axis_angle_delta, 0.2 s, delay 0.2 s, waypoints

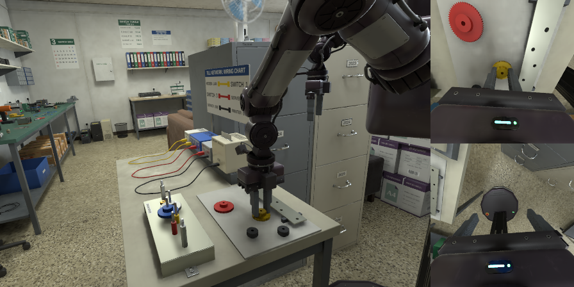R 301 -61 215, 0 0 -100, 0 -100 0, 110. L 333 327 26, 0 0 -100, -53 -85 0, 24. Base. Camera 95 846 372, 56 -78 -27, -82 -57 -5

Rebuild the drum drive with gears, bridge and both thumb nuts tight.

right position: 0.0 0.0 0.0; rotation: 0.68 -0.73 -0.01 0.1
left position: 0.0 0.0 1.2; rotation: 0.61 -0.16 0.77 0.5; gripper: 0.0
base: 0.0 0.0 0.0
